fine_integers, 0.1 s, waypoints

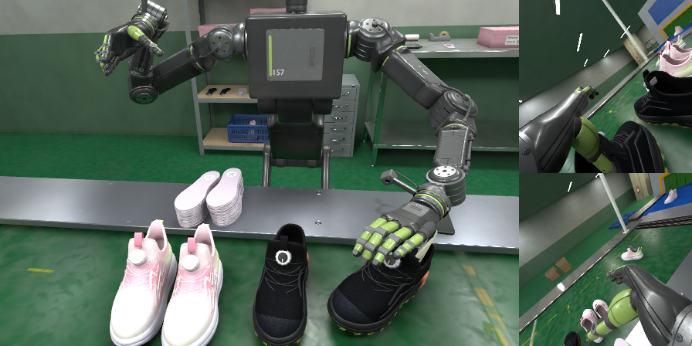R 394 -347 395, 72 56 -40, 60 -80 -5, 96, tips 15 -12 123, 21 106 124, 4 106 125, -13 107 122, -28 104 102. L 673 164 89, 48 -42 -77, -59 49 -64, 96, tips 16 38 105, 21 -130 107, 4 -130 108, -13 -131 104, -31 -125 83. Camera 1147 40 513, -88 -13 -46, -13 99 -3
39416,-34682,39484,-22459,-7073,-14373,9600,1494,-1202,12307,2111,10563,12425,394,10632,12533,-1255,10667,12163,-2815,10435,10223,67349,16374,8852,-11535,24643,-9019,9600,1644,3751,10461,2131,-12973,10725,391,-13042,10827,-1268,-13107,10446,-3103,-12535,8296

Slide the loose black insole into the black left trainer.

39503,-34678,39459,-22470,-7091,-14373,9600,1492,-1200,12307,2112,10562,12425,393,10631,12533,-1256,10666,12164,-2816,10434,10224,67507,16409,8094,-11365,24629,-9085,9600,1218,4270,9960,2117,-12958,10742,395,-13055,10822,-1273,-13119,10439,-3107,-12505,8403
